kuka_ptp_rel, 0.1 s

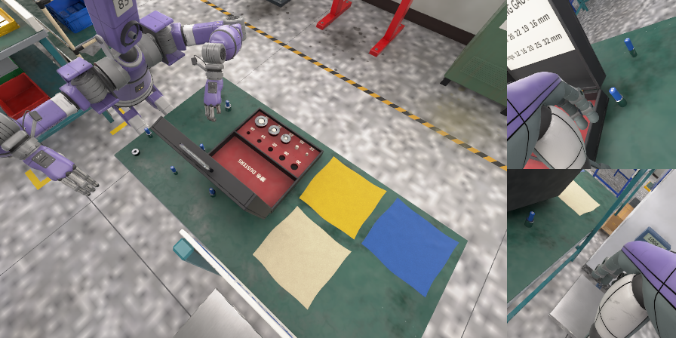R joints 141 86 -61 102 -84 96 -172, 440 -420 242, 0 0 -100, 98 18 0, 96, tips 15 -12 123, 21 106 124, 4 106 125, -13 107 122. L joints 131 51 -73 116 93 -71 13, 491 84 132, 1 0 -100, -58 81 0, 52, tips 15 -13 124, 24 -80 125, 6 -80 126, -10 -40 66. Torso joints 266. Base. Camera 1053 -302 919, -30 33 -89, 75 66 -1

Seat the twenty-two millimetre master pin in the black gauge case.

R: PTP_REL {A1 0.01, A2 -0.02, A3 0.01, A4 -0.05, A5 0.00, A6 0.02, A7 -0.02}
L: PTP_REL {A1 0.12, A2 -1.27, A3 0.43, A4 2.22, A5 0.30, A6 0.02, A7 1.38}
L: GRIP(51.7)
